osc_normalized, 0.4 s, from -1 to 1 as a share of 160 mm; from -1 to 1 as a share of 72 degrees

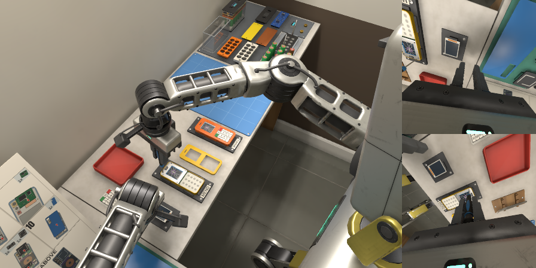R 502 40 111, 0 0 -100, 100 0 0, 16. L 426 178 61, 20 -7 -98, -22 97 -11, 20. Base. Camera 160 307 759, 38 -48 -79, -76 -65 3

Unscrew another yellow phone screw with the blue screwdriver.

[-0.003, 0.002, -0.001, 0.001, 0.000, -0.703, 1.00, 0.000, 0.000, 0.000, 0.000, 0.000, 0.000, 0.63, 0.000, 0.000, 0.000]
